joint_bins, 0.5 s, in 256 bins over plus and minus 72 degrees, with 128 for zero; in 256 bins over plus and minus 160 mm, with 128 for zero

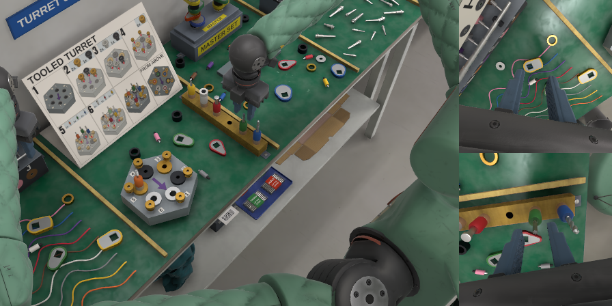R joints 115 29 -111 120 -75 72 -17, 608 -1 120, 0 0 -100, -98 -20 0, 32. L joints 121 63 -114 93 104 -93 -28, 785 512 232, 0 0 -100, -82 -57 0, 29. Torso joints 450. Base. Camera -23 643 1198, 42 -40 -82, -67 -74 2

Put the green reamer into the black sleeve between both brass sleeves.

124 127 124 129 122 124 130 73 128 128 128 128 128 128 128 68 128 128 128 128
